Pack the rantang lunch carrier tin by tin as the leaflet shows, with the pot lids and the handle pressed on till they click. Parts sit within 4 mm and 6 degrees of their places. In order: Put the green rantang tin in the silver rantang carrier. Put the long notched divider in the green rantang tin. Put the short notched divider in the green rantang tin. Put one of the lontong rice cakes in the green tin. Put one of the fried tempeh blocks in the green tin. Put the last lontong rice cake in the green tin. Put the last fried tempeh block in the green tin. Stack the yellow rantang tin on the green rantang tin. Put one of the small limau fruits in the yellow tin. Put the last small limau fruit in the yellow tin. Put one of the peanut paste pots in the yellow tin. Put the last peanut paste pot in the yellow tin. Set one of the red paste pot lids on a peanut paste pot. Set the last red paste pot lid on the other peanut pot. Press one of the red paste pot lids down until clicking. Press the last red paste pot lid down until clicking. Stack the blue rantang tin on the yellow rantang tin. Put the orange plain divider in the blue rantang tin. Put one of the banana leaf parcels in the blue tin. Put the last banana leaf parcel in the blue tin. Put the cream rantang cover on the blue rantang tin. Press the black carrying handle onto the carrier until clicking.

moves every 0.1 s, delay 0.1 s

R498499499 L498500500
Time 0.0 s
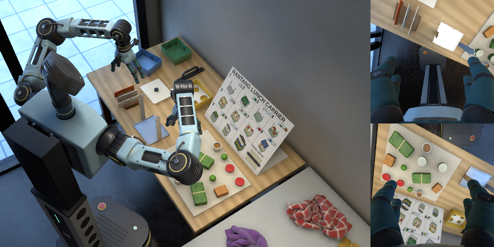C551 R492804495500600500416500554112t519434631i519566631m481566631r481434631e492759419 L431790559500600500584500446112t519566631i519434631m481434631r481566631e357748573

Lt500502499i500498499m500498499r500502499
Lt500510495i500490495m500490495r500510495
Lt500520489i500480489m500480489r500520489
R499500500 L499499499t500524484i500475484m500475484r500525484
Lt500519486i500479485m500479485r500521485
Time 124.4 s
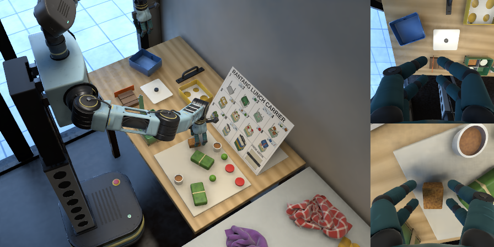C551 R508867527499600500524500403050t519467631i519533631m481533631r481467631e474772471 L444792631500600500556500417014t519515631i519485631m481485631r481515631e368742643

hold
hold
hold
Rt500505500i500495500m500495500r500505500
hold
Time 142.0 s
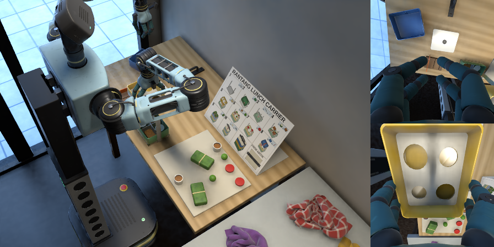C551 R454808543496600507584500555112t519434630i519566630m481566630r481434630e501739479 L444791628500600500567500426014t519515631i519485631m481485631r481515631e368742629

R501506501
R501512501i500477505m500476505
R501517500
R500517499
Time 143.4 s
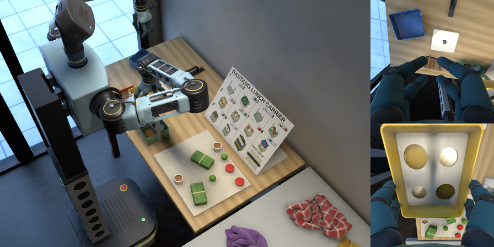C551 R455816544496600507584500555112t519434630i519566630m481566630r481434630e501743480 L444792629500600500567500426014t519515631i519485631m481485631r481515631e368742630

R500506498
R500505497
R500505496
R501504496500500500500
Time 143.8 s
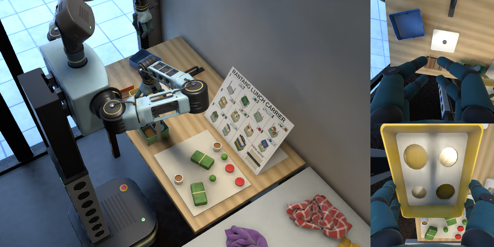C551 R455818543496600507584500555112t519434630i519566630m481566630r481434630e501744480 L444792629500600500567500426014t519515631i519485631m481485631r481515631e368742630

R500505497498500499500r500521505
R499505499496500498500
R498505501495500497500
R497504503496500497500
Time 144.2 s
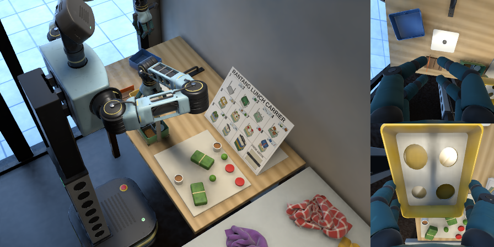C551 R455820543497600504584500555112t519434630i519566630m481566630r481434630e500745483 L445792629500600500567500426014t519515631i519485631m481485631r481515631e368742630

R497502502497500497500
hold
hold
hold
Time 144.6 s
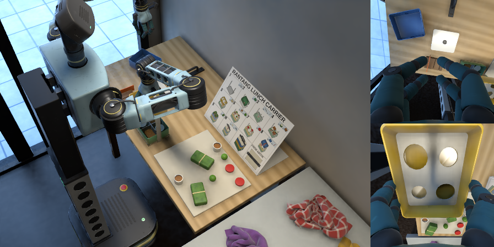C551 R454821544500600500584500555112t519434630i519566630m481566630r481434630e499745486 L444792629500600500567500426014t519515631i519485631m481485631r481515631e368742630

R500510498
R500521499
R500531499
R500534499
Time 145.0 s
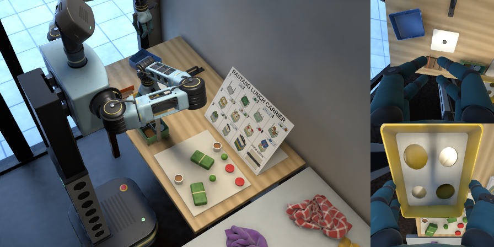C551 R455826544500600500584500555112t519434630i519566630m481566630r481434630e499748487 L444792629500600500567500426014t519515631i519485631m481485631r481515631e368742630

R500535499
R500535498
R499534498501499499500
R499532498501499497500
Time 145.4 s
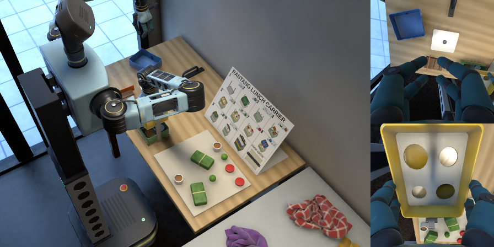C551 R455838544500600499584500555112t519434630i519566630m481566630r481434630e498754489 L444792629500600500567500426014t519515631i519485631m481485631r481515631e368742630

R499526498501500496500
R499519498501500495500
R499512499
R499508498
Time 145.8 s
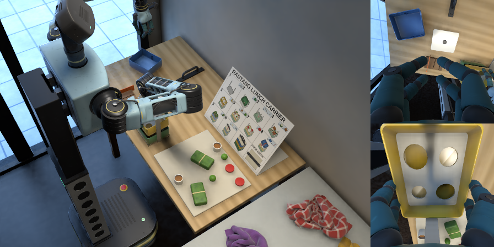C551 R455847544505600500583496555112t519434630i519566630m481566630r481434630e496758492 L444792629500600500567500426014t519515631i519485631m481485631r481515631e368742630

R499505498502500500500
R498503498503500501500
R496501497
R495500496502500502500
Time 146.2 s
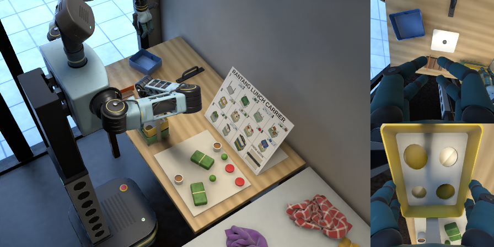C551 R454849544505600502583494555112t519434630i519566630m481566630r481434630e496759491 L444792629500600500567500426014t519515631i519485631m481485631r481515631e368742630

R496500496
R499501498500500503500
R501502500498500503500
R502502501497500504500i500478506r500520505
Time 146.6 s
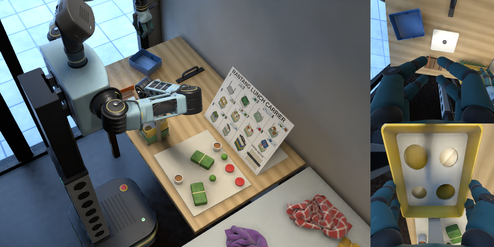C551 R454850543503600503583496555112t519434630i519567630m481566630r481434630e496760490 L445792629500600500567500426014t519515631i519485631m481485631r481515631e368742630

R502501501498500503500
R502500500
R502501500
Rt500517505i500477505m500475506r500521505
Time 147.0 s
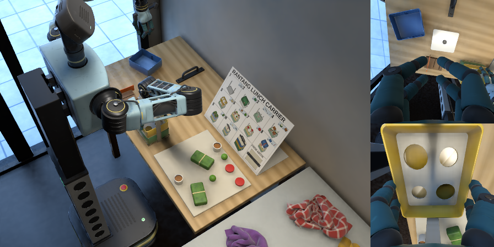C551 R454850544500600500583500555112t519434630i519567630m481566630r481434630e496760490 L444792629500600500567500426014t519515631i519485631m481485631r481515631e368742630

hold
R500501499t500518505i500476505m500474506r500522505
Rt500520505i500473506m500471506r500525506
Rt500522505i500470506m500467506r500528506
Rt500523505i500469505r500529505
R500499499m500466505
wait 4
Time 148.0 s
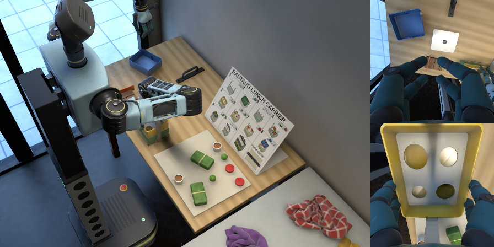C551 R455851544500600500583500555112t519434630i519566630m481566630r481434630e496760490 L444792629500600500567500426014t519515631i519485631m481485631r481515631e368742630

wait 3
Rt500522505i500471506m500468506r500528506
Rt500510503i500486504m500485504r500513504
Rt500499500i500501500m500501500r500499500
Rt500498500i500502500m500502500r500498500
Rt500496499i500504499m500504499r500496499
Rt500491495i500509495m500509495r500491495
Ri500507495m500508495
Rt500495497i500505497m500505497r500495497
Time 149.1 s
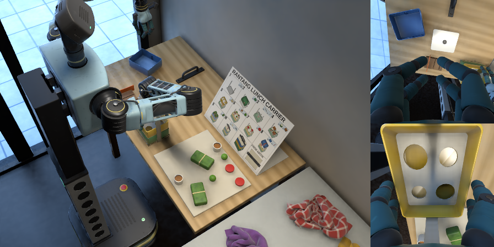C551 R455850544500600500583500555112t519425626i519574627m481574627r481426627e496760490 L444792629500600500567500426014t519515631i519485631m481485631r481515631e368742630

Rt500499499i500501499m500501499r500499499
hold
Rt500501500
R500497498
R500492499
R500484499
R499476499
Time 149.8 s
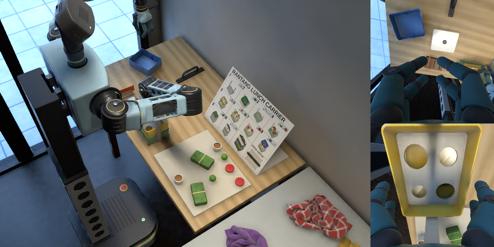C551 R455849544500600500583500555112t519425626i519575626m481575626r481425626e497759490 L444792629500600500567500426014t519515631i519485631m481485631r481515631e368742630

R499477498
R500485499
hold
hold
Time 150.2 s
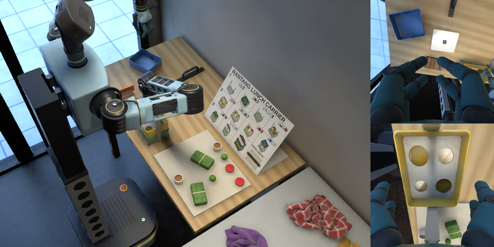C551 R455842544500600500583500555112t519425626i519575626m481575626r481425626e498756489 L444792629500600500567500426014t519515631i519485631m481485631r481515631e368742630

hold
R501500499500502500500i500499501m500498501r500502501
R507499500500508500500t500511505i500488505m500487505r500513505
R515499501500516500500
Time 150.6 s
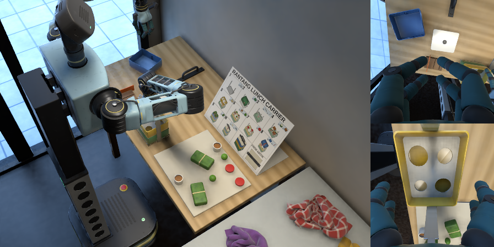C551 R455842544500600500584500554112t519425626i519575626m481574626r481426626e498756488 L444792629500600500567500426014t519515631i519485631m481485631r481515631e368742630

R523499502500523500500i500488504
R528499503500528499500t500510502i500490502m500490502r500511502
R531499502500530499500t500514501i500486501m500486501r500514501
R532498501501530498500t500513500i500487500m500487500r500513500
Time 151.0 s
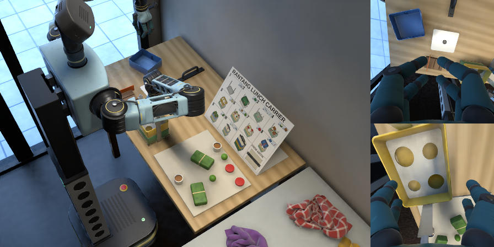C551 R463842545500600500595500530106t519439631i519561631m481561631r481440631e499756485 L444792629500600500567500426014t519515631i519485631m481485631r481515631e368742630

R533499498501530498500t500512500i500488500m500488500r500512500
R534499494500530498500t500512500i500489500m500489500r500511500
R537499488500531498500t500513500i500488500m500488500r500512500
R540499480500530497500t500512500i500488500m500488500r500512500
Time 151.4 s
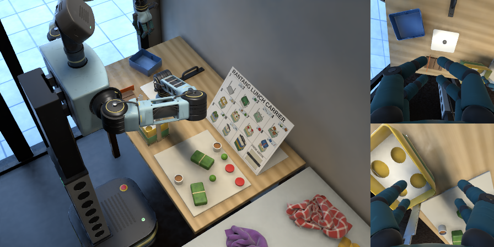C551 R474842545502600500600498494075t519455631i519546631m481546631r481454631e501756479 L444792629500600500567500426014t519515631i519485631m481485631r481515631e368742630

R543501469500529497500t500512500i500488500m500489500r500512500
R543503458499526497500t500505500i500489500m500489500r500511500
R541507449499522497500t500505500i500495500m500495500r500505500
R537511443499517497500t500503500i500495500m500495500r500504500e501497453
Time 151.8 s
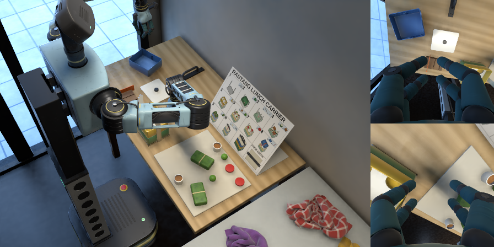C551 R489842534504600498592495461050t519467631i519533631m481533631r481467631e503755465 L444792629500600500567500426014t519515631i519485631m481485631r481515631e368742630

R533514440498514498500t500508499i500490498m500490498r500510498e498498452
R530516440498512498500t500501500i500498500m500498500r500502500e495498452
R528517439498512498500e492500453
R528519439499512498500e489501454
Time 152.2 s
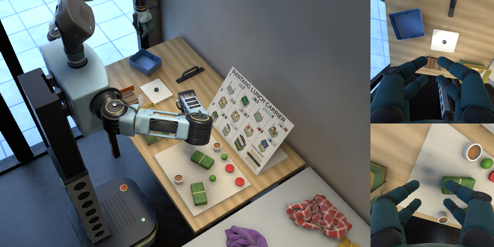C551 R501847514506600496584493446040t519472631i519528631m481528631r481473631e502755448 L445792629500600500567500426014t519515631i519485631m481485631r481515631e368742630

R528519439499511498500t500499500e487501457
R527519439498511499500
R527518439498511498500
R527518440498511498500
